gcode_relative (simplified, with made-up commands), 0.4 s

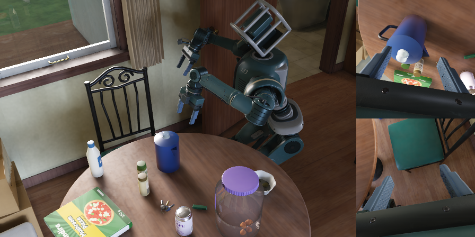R 424 -128 245, 50 19 -84, 36 -93 0, 80. L 409 324 270, 29 8 -95, -60 79 -12, 80. Base. Camera 387 1744 1317, 3 -80 -60, -100 0 -5

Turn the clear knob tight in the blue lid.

T2 G91 G1 X-21.8 Y-4.2 Z5.9 A0.0 B-4.1 C4.0 S79.7
